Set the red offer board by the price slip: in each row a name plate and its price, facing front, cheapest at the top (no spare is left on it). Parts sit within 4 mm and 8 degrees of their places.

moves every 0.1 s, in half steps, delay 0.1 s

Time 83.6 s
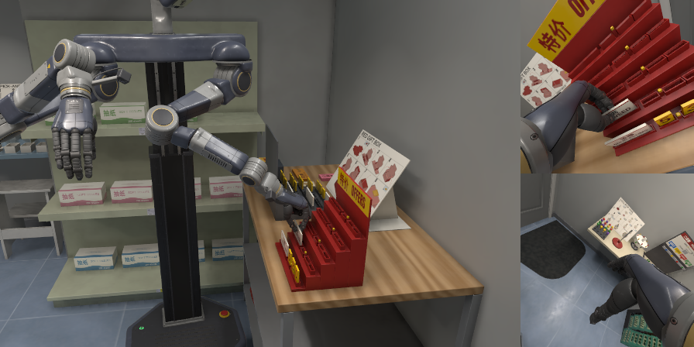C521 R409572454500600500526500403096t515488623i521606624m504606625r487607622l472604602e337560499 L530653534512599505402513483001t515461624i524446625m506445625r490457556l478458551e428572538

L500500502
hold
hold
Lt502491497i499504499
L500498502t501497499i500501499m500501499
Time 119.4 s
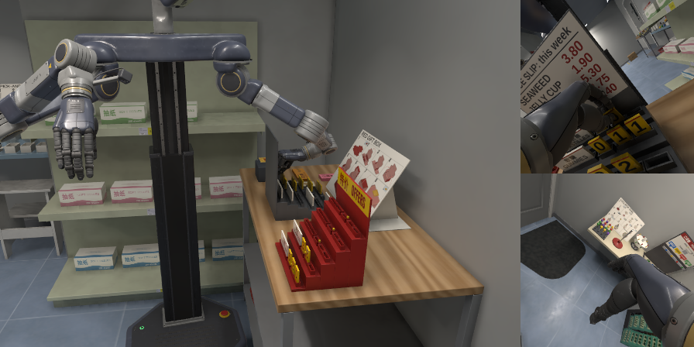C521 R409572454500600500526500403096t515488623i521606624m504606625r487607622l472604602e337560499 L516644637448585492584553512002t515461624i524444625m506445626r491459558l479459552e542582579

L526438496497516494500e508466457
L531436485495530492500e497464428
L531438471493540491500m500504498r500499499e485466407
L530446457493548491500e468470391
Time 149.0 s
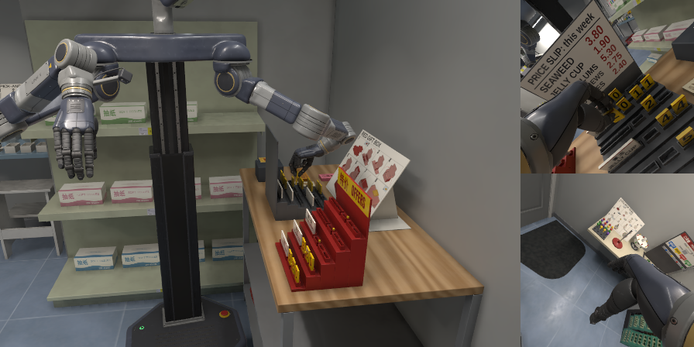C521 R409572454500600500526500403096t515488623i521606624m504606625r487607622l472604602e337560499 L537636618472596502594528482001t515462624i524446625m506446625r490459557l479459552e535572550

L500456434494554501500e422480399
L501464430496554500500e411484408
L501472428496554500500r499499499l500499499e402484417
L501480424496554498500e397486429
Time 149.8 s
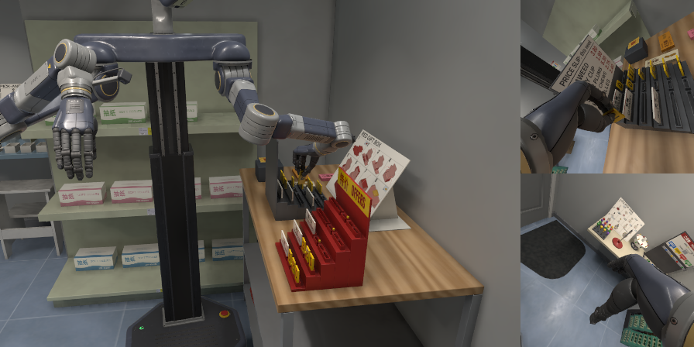C521 R409572454500600500526500403096t515488623i521606624m504606625r487607622l472604602e337560499 L538626586480597516553524419001t515462624i524446625m506446625r490458556l478458551e499566520

L502498415496554498500e398488483
L502498415496554500500
L504498415494554501500
L504498415494554501500e422496505
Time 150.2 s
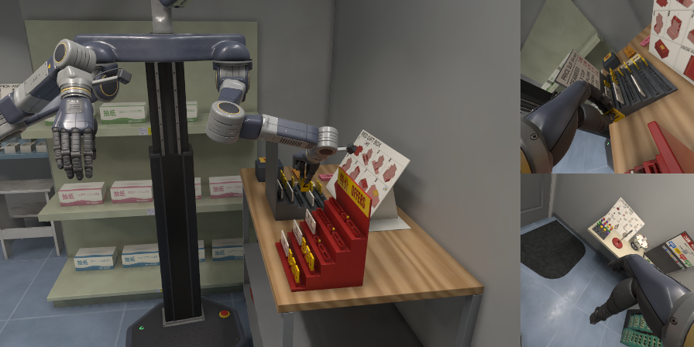C521 R409572454500600500526500403096t515488623i521606624m504606625r487607622l472604602e337560499 L539625567488597520516521404001t515462624i524446625m506446625r490458556l478458551e477564516

L504496417496554500500e427494509
L505494419496554498500e433490510
L505494421496554498500e439490512
L505492423496554500500
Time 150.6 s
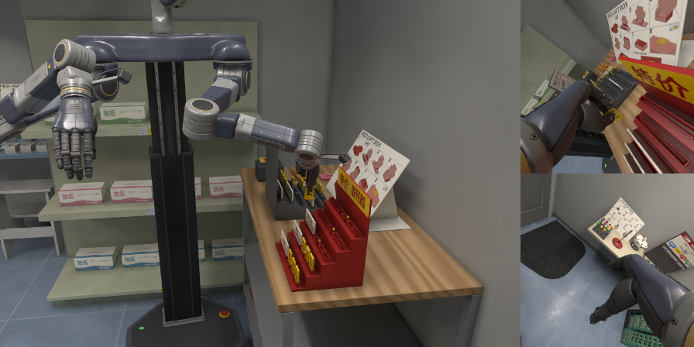C521 R409572454500600500526500403096t515488623i521606624m504606625r487607622l472604602e337560499 L540625549497598520476518405001t515462624i524446625m506446625r490458556l478458551e460562518

L507492425494554501500
L507492429494556499500e455496516
L508492433494556499500e459494516
L506496439494554499500e465494515
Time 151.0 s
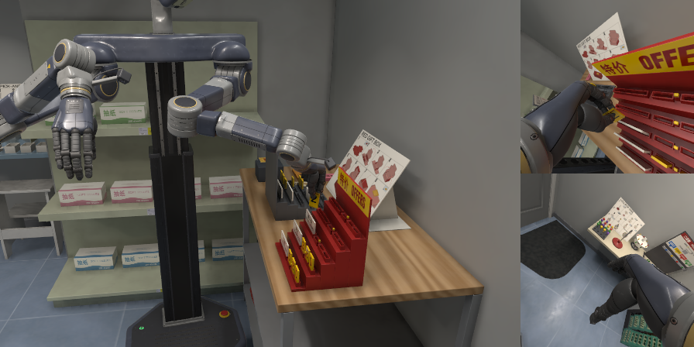C521 R409572454500600500526500403096t515488623i521606624m504606625r487607622l472604602e337560499 L542623532505599516439516422001t515462624i524446625m506446625r490458556l478458551e449561521

L507504445494554499500e467496515
L506514453494554499500t502489497i498505498r500499500e471500515
L502524462494554501500e477498512
L500534474496550500500e485494507
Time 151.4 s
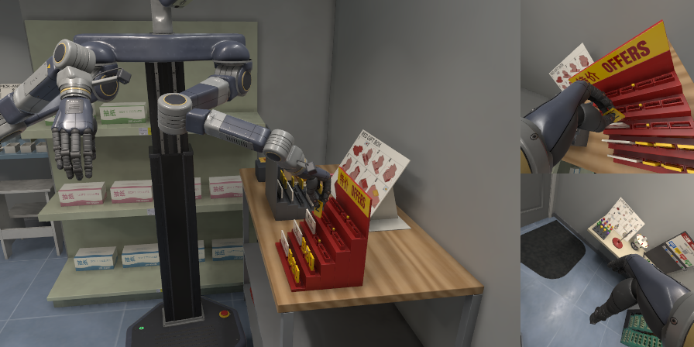C521 R409572454500600500526500403096t515488623i521606624m504606625r487607622l472604602e337560499 L543625519510599509413513453001t515462624i524446625m506446625r490458556l478458551e442560525

L498540482496544500500
L499540490496534500500
L500536496496524500500
L500532500498514500500
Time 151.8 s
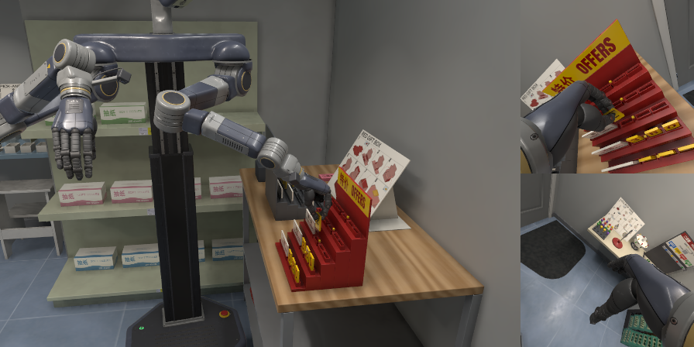C521 R409572454500600500526500403096t515488623i521606624m504606625r487607622l472604602e337560499 L543633515511599503403512481001t515462624i523446625m506446625r490457556l478458551e439559525

L500524502
L500514502
hold
hold
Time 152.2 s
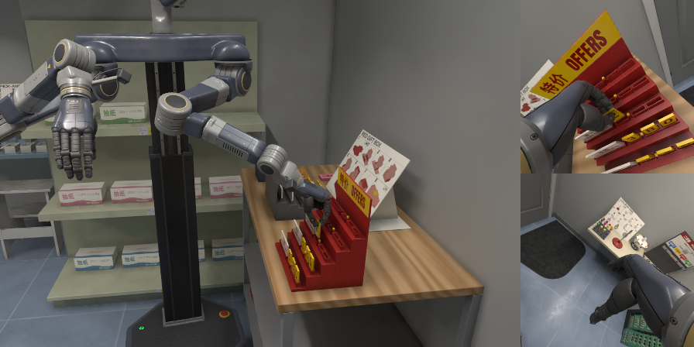C521 R409572454500600500526500403096t515488623i521606624m504606625r487607622l472604602e337560499 L543638515512599503402512485001t515462624i523446625m506446625r490457556l478458551e440560525

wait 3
L504500504
hold
L502500504
hold
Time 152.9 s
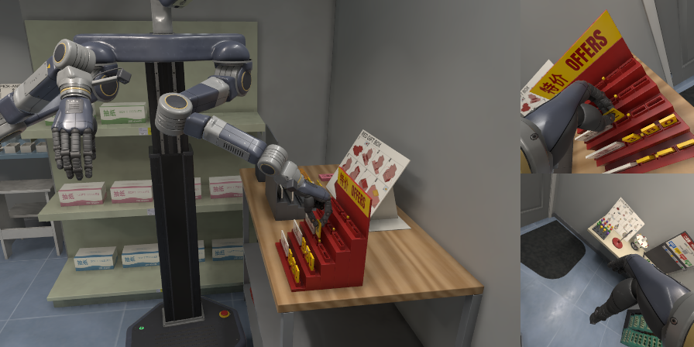C521 R409572454500600500526500403096t515488623i521606624m504606625r487607622l472604602e337560499 L543638515512599503402512485001t515462624i523446625m506446625r490457556l478458551e441560525

hold
L500502504500504500500
L500506504502508502500
L500512502
L500518502e506510499
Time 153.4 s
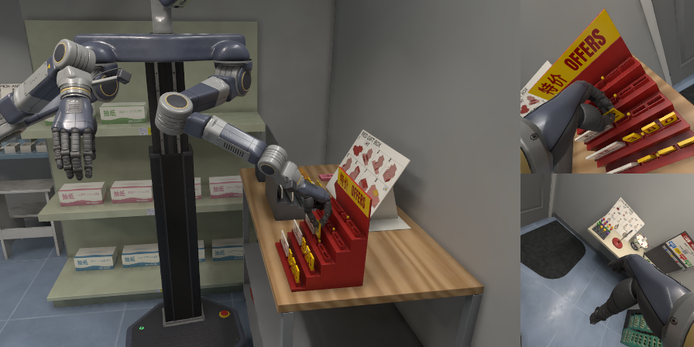C521 R409572454500600500526500403096t515488623i521606624m504606625r487607622l472604602e337560499 L543638515511599503401512487001t515462624i523446625m506446625r490457556l478458551e441560525

L500522504e506512499
L500522504
L500514502
hold
